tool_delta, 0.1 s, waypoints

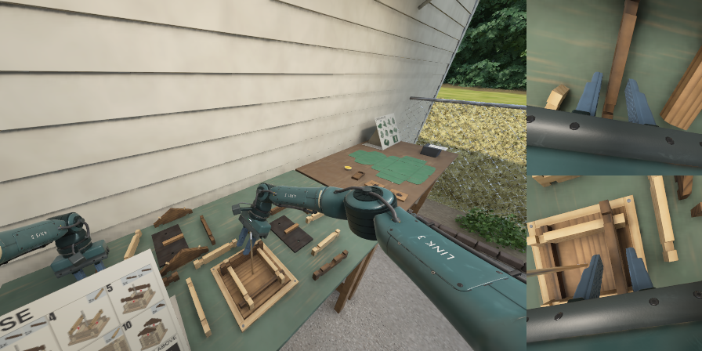R -68 513 404, -40 86 -31, -60 1 80, 32. L -528 568 317, 15 97 -21, -81 0 -58, 32. Base. Head -7 30. Camera 601, 0 49 87, 100 0 0

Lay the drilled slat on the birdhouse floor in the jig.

R503499496500500500500 L498500507500500499500 B500500500
